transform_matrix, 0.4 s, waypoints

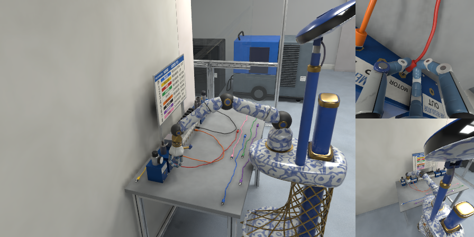R 638 241 872, 10 0 -99, -19 98 -2, 7, tips 0 -16 146, 8 8 145, -3 8 142. Base. Camera 21 1569 1928, 36 -82 -45, -93 -37 -7
matrix: -0.977 -0.189 0.102 0.638 -0.190 0.982 -0.003 0.241 -0.100 -0.022 -0.995 0.872; gripper: 0.007; thumb: 0.000 -0.016 0.146; index: 0.008 0.008 0.145; middle: -0.003 0.008 0.142
base: 0.000 0.000 0.000

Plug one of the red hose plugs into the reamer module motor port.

matrix: -0.964 -0.176 0.197 0.640 -0.181 0.984 -0.005 0.241 -0.193 -0.040 -0.980 0.875; gripper: 0.028; thumb: 0.000 0.015 0.126; index: -0.023 -0.013 0.115; middle: 0.022 -0.012 0.116
